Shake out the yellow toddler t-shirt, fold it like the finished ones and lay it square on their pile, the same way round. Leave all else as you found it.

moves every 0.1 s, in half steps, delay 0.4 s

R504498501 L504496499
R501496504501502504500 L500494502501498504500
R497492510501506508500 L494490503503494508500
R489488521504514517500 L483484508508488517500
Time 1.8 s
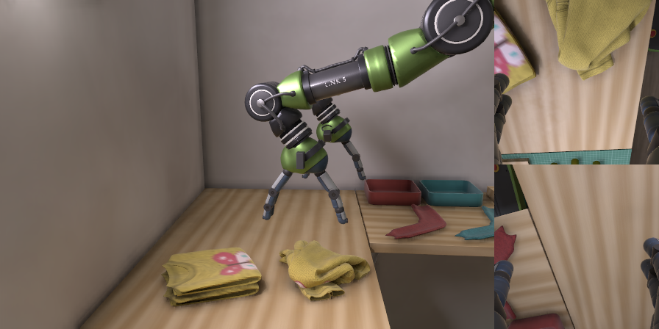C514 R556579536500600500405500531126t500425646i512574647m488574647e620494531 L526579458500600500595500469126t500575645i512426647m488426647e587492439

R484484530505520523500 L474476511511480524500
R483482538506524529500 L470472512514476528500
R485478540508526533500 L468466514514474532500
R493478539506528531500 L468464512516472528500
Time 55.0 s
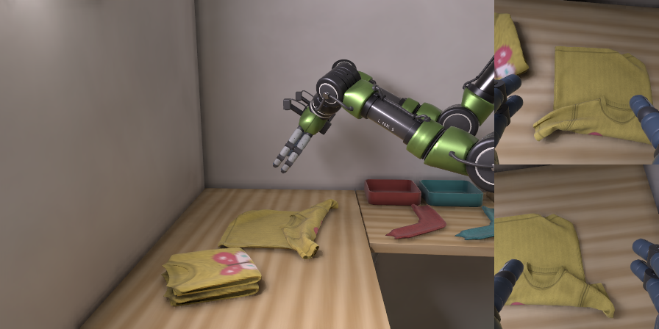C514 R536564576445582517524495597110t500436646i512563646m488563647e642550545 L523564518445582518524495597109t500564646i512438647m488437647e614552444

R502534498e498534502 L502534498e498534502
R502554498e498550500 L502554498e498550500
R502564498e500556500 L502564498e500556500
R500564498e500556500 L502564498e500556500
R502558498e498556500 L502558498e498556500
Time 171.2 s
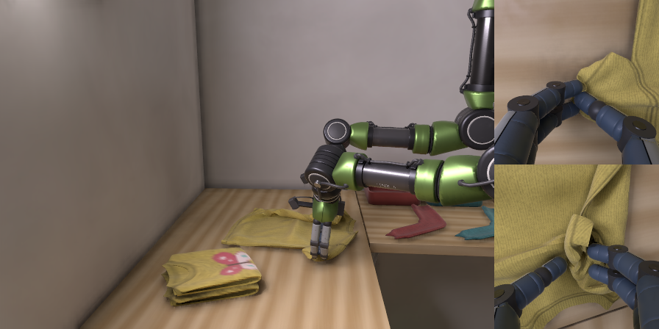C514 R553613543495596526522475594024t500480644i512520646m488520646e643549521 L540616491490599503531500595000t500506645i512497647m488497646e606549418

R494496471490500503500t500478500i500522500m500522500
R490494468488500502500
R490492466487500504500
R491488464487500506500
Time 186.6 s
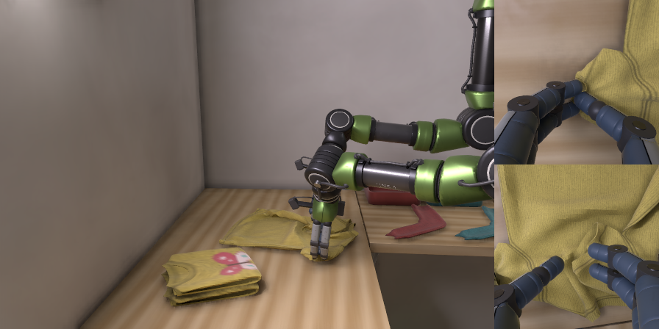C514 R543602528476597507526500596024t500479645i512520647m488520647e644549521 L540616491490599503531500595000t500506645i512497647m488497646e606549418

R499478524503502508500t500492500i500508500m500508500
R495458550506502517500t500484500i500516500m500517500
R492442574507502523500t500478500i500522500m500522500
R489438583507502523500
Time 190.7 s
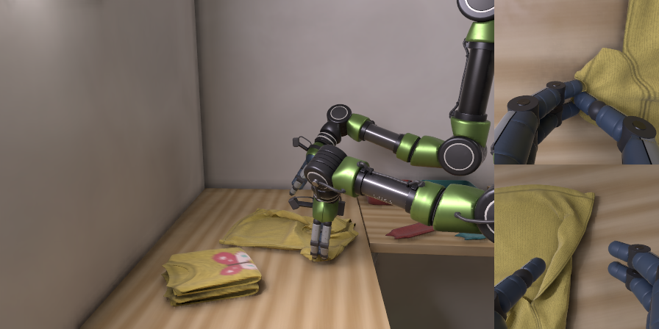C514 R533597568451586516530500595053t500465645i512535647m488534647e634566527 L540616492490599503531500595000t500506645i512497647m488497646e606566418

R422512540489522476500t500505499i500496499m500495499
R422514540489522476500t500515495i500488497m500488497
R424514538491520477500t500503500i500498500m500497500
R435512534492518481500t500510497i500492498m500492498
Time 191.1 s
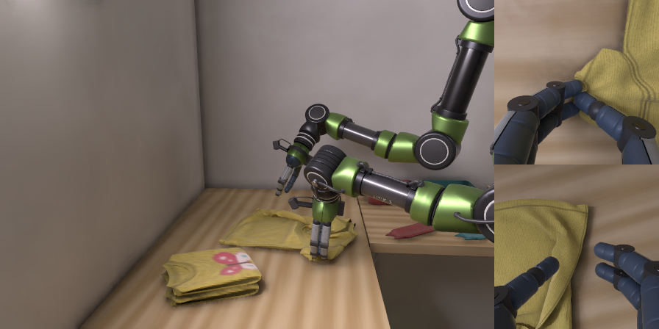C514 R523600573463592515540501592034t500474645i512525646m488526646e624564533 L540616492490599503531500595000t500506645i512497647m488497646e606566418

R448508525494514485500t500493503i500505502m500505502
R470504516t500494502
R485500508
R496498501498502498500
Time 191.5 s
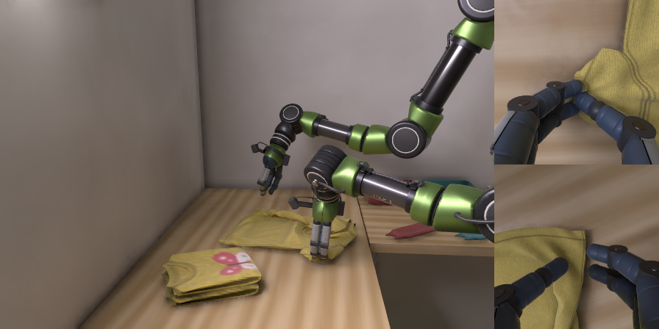C514 R511603580477596513550501587020t500482643i512519645m488519645e608558542 L540616492490599503531500595000t500506645i512497647m488497646e606566418

hold
hold
hold
hold
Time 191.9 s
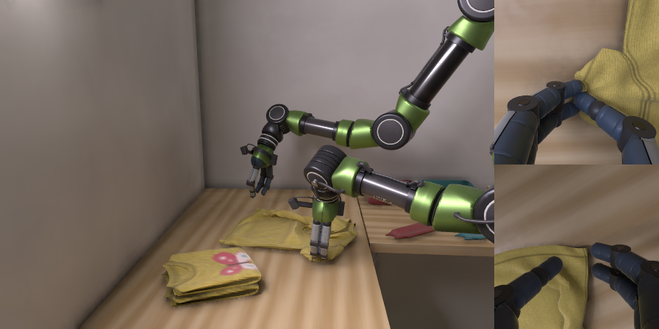C514 R506604582482598512554500584029t500477645i512523647m488522647e600552546 L540616492490599503531500595000t500506644i512497647m488497646e606566418

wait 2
R502504498
R502510498498502498500
R504520497497502496500
R504526497495504493500
R507530495495504493500
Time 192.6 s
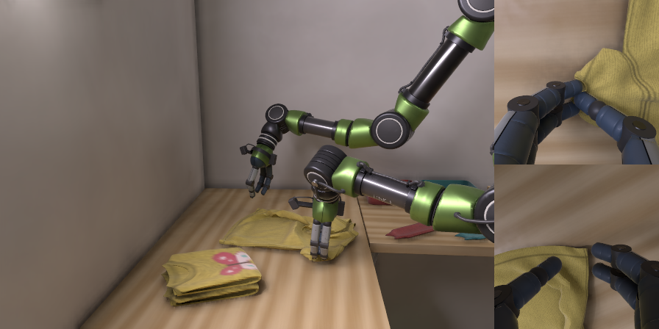C514 R505604582483598511554500584030t500476645i512523647m488523647e599552547 L540616492490599503531500595000t500506644i512497647m488497646e606566418

R507532495495504493500
R507532495495504491500
R507534495495504491500
R507534495495504491500
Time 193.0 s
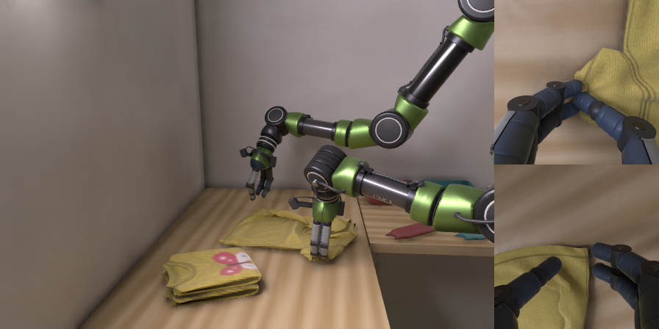C514 R506606582485598510555500583030t500476645i512523647m488523647e598551547 L540616492490599503531500595000t500506644i512497647m488497646e606566418

R505532495495504493500
R504528497495502493500
R504522497497502496500
hold
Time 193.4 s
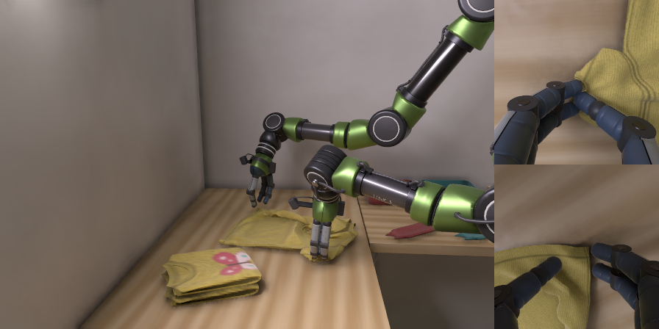C514 R507612582490599507557500582030t500476645i512523647m488523647e597550548 L540616492490599503531500595000t500506644i512497647m488497646e606566418

hold
hold
hold
Rt500504500i500495500m500495500
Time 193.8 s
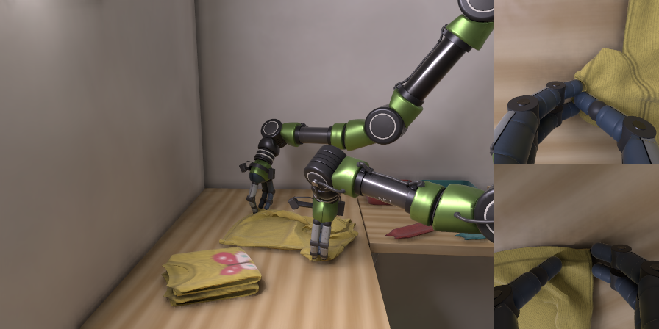C514 R507617581494600505558500581030t500476645i512523647m488523647e595549549 L540616492490599503531500595000t500506644i512497647m488497646e606566418

R502504498
Rt500504500i500495500m500495500
Rt500504500i500495500m500494500
Rt500504500i500495500
Rt500504500i500495500m500495500
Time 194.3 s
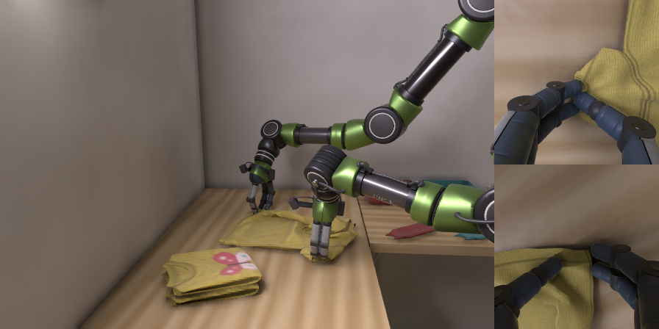C514 R507617581494600504559500581027t500478645i512521647m488522647e595549549 L540616492490599503531500595000t500506644i512497647m488497646e606566418

Rt500504501i500495500m500494500
Rt500504501i500495500
Rt500504500i500495500m500495500
R502504498t500505500i500494500m500494500
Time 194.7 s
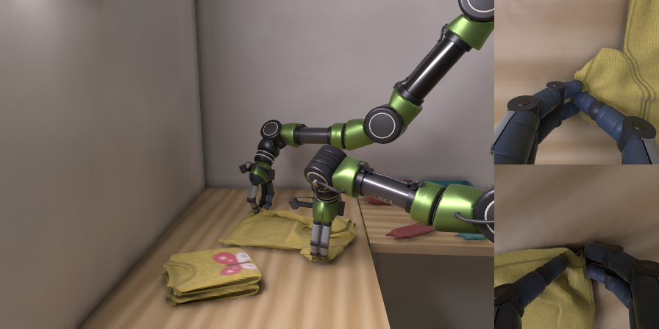C514 R507617581494600504559500581017t500482645i512516647m488516647e595549549 L540616491490599503531500595000t500506644i512497647m488497646e606566418

Rt500505500i500494500m500494500
R504504499500500498500t500505500i500494500m500494500
Rt500505500i500494500m500494500
Rt500500499i500493499m500493499
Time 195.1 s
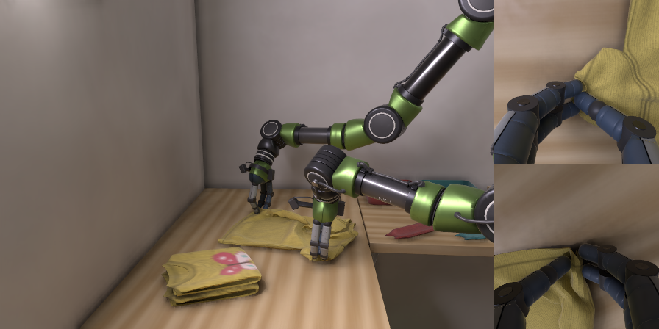C514 R507617581494600504559500581006t500487645i512509647m488510647e595549549 L540616491490599503531500595000t500506644i512497647m488497646e606566418

Rt500502499i500496499m500495499
Rt500513495i500489495m500489495
Rt500524488i500482490m500482490
Rt500532481i500475485m500475486
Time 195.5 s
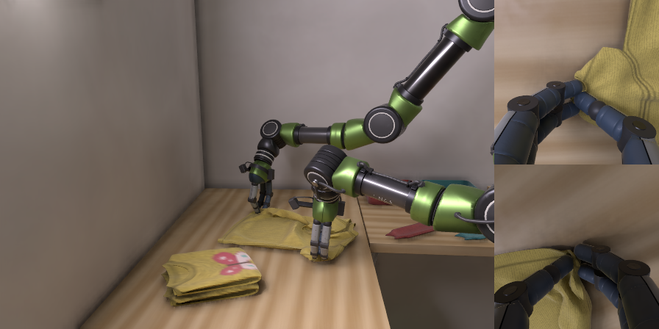C514 R507617581494600504559500581001t500489646i512506648m488507648e594548549 L540616491490599503531500595000t500506644i512497647m488497646e606566418

Rm500476486
R502504498
hold
hold
R503502496
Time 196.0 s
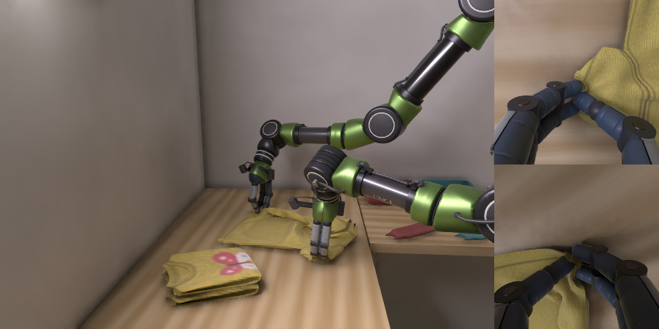C514 R507617581494600504559500581000t500490645i512504647m488504647e594548549 L540616491490599503531500595000t500506644i512497647m488497646e606566418

hold
R501502496
hold
R501502496
hold
R501502496
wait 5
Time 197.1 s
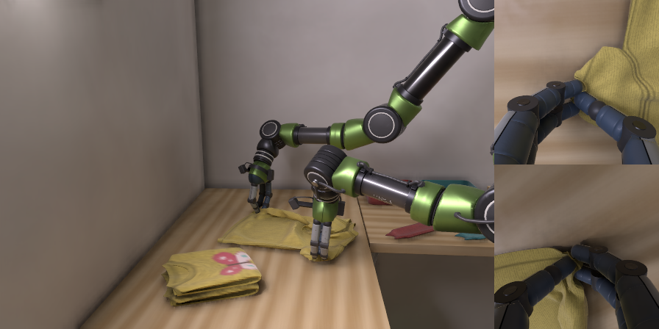C514 R507617580495600504559500581000t500491645i512503647m488504646e594548549 L540616492490599503531500595000t500506644i512497647m488497646e606566418

R502498498502500500500
R500492498504498501500
R499482496506496501500
R497474496508494503500
R497470494508494503500
R495470493510492503500
R493470493510492501500
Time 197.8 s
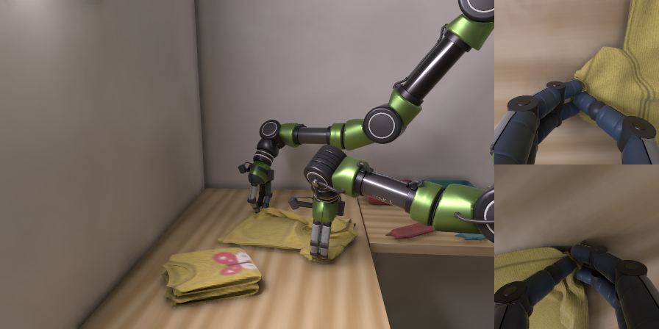C514 R507617580495600505558499581000t500491645i512503647m488504646e594548549 L540616492490599503531500595000t500506644i512497647m488497646e606566418

R491474491510492501500
R491476491512492502500
R489478488514492500500
R488478484516490500500
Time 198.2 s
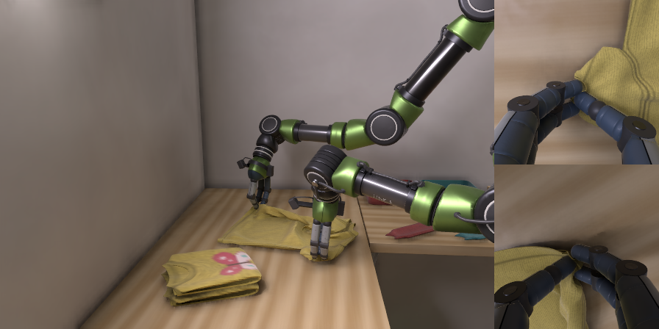C514 R506613580493599509555496583000t500491645i512503647m488504646e595550547 L540616492490599503531500595000t500506644i512497647m488497646e606566418

R485478480518490498500
R483480478518488498500
R483482476520488499500
R483486476521488497500
